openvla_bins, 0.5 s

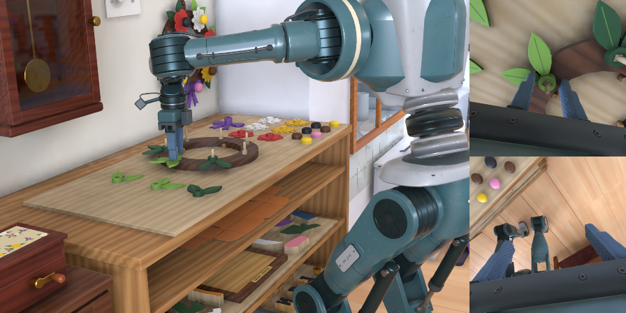R 423 -317 1804, 4 96 28, 82 -19 54, 110. L -152 -10 1642, 4 96 28, 24 -28 93, 38. Base. Camera 492, -4 -96 -28

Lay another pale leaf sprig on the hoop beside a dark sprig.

128 128 128 128 128 128 255 105 94 100 130 126 136 94 128 128 128
